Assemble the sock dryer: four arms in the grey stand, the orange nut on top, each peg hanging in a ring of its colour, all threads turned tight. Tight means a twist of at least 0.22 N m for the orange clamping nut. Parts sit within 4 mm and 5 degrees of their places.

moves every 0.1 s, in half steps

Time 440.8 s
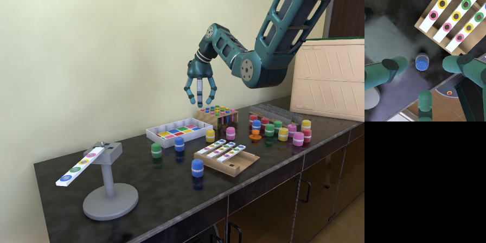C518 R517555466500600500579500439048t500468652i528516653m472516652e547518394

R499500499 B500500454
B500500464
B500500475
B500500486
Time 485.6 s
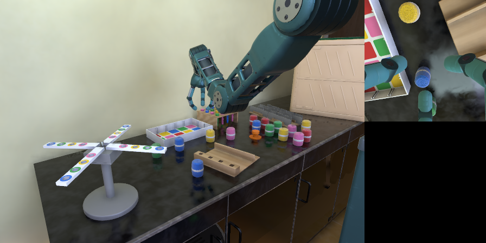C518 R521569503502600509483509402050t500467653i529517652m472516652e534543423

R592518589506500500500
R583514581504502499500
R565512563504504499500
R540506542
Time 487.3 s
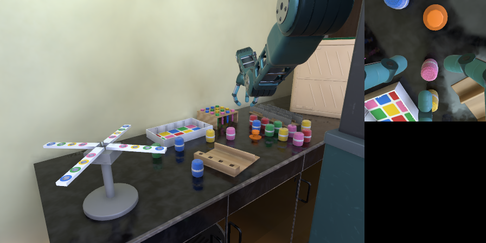C518 R578572524505599511460512409050t500467653i529517652m472516652e563534438

B504500459
B502500477
hold
R494500500
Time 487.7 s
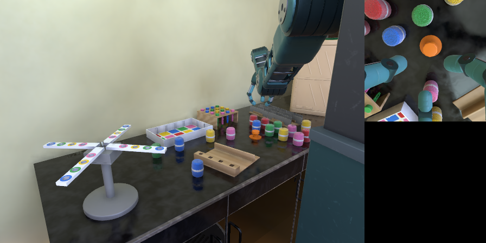C518 R592572524506599510453512413050t500467653i529517652m472516652e570534439

R494500500
hold
hold
hold
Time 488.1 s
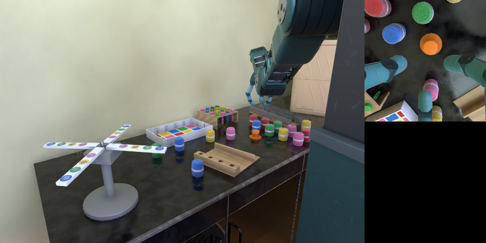C518 R591572524506599510453512413050t500467653i529517652m472516652e570534439

R500504500
R500516500e500516500
R500532500e500534500
R500548500e500546500
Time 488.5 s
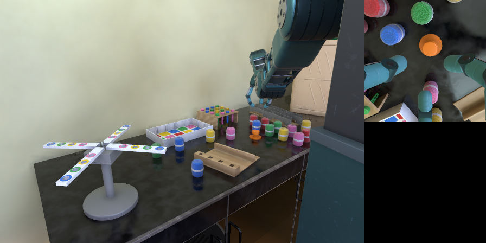C518 R591576524506599510453512413050t500467653i529517652m472516652e570537439

R500554500e500548497
R500550500e500546497
R500544500e500544500
R500542500e500544500
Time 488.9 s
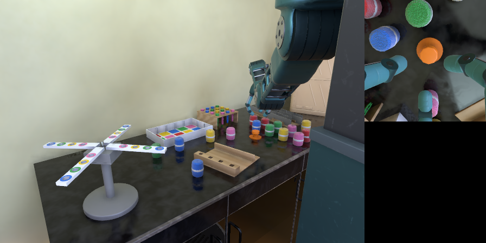C518 R591587524506599510453512413050t500467653i529517652m472516652e570547439

R500538500e500542500
R500526500e500536503
R500510500
hold
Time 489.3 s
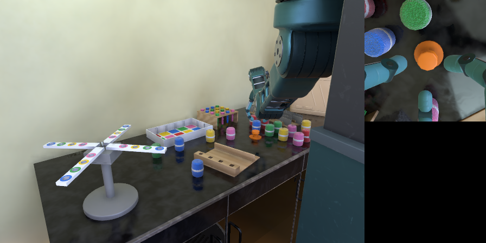C518 R591593524506599510453512413050t500467653i529517652m472516652e570554439

hold
hold
hold
R496524501
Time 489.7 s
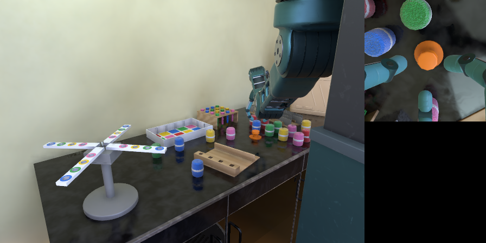C518 R591593524506599511453512413050t500467653i529517652m472516652e570554439

R490546502
R487562502
R486562503501500501500
R490556502
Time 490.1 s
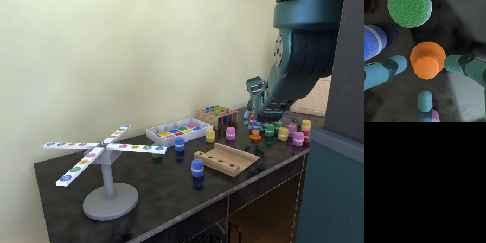C518 R588605525506599511453512413050t500467653i529517652m472516652e569556438

R494544500
R499532499
R500522500
R500512500
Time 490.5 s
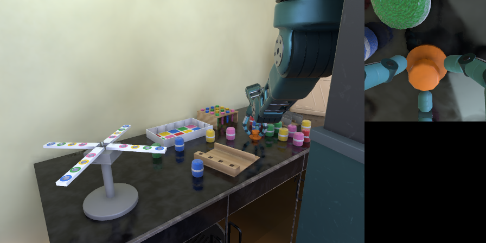C518 R588611525506599511453512413050t500467653i529517652m472516652e568557437

hold
hold
Rt500503500i498499500m502499500
Rt500509500i493496500m507496500
Rt500512500i490494500m510494500
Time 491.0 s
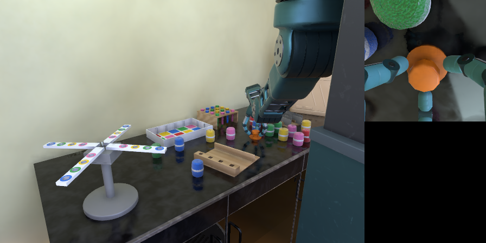C518 R588611525506599511453512413044t500470653i527516652m474515652e568557437

Rt500511500i490494500m510494500
Rt500503500i498499500m504498500
Rt500504498i495497498m504497498
Rt500508496i490494495m510494495
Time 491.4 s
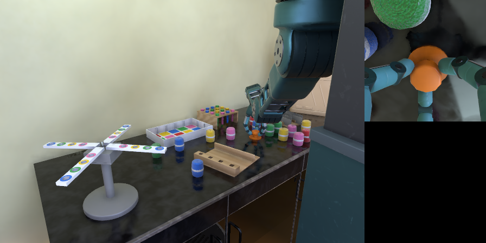C518 R588611525506599511453512413033t500476653i523513653m479512653e568557437

Rt500512494i485492492m514492492
Ri486492493
hold
Rm513493494
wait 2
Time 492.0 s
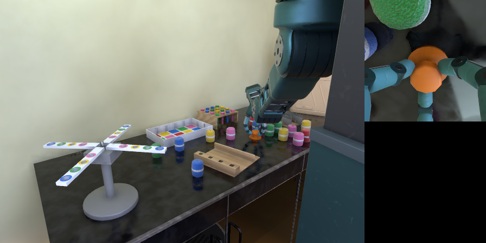C518 R588611525506599511453512413032t500477652i522513652m479512652e568557437

R500480500
R497456497
R483436483500496500500
R464430465500494500500
